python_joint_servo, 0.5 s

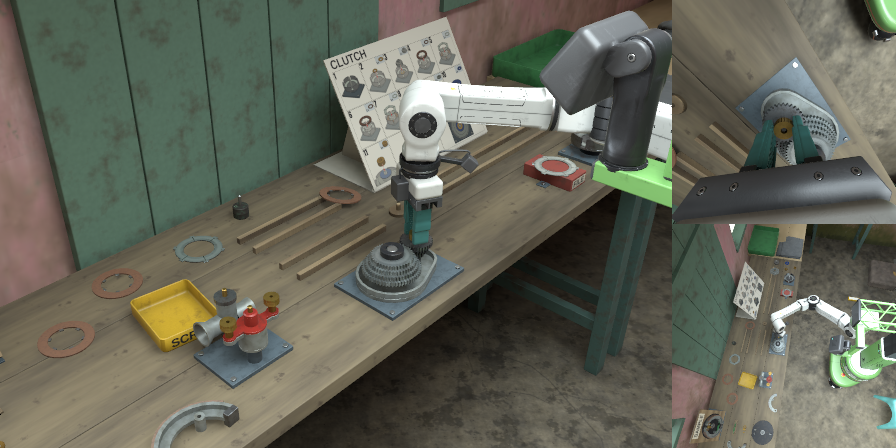R joints 43 76 -85 84 -104 93 158, 852 19 902, 0 1 -100, -88 47 0, 26. Torso joints 405. Base. Camera 158 917 1625, 60 -60 -53, -71 -70 -2
arm.servo_j([0.746, 1.324, -1.488, 1.467, -1.820, 1.623, 2.761])
arm.gripper.move(0.026)
torso.move(0.405)
base.move(0.000, 0.000, 0.000)

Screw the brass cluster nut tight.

arm.servo_j([0.745, 1.325, -1.488, 1.466, -1.819, 1.623, 2.765])
arm.gripper.move(0.041)
